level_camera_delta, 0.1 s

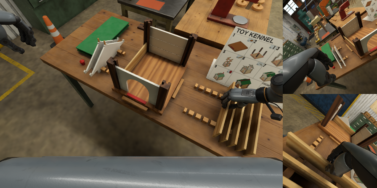R 416 601 277, 0 100 0, -87 0 50, 3, tips 16 37 124, 24 56 124, 6 57 125, -13 57 121. L -381 307 360, 0 100 0, -42 0 -91, 22, tips 17 -27 124, 25 -66 125, 6 -66 124, -14 -66 121. Base. Head 0 60. Camera 688, 0 87 50, 100 0 0

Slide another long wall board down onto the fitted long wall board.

R493457511501500500497t508543474i498478488m500487493r501492496 L499500500t500500500i500500500m500500500r500500500 B500500500
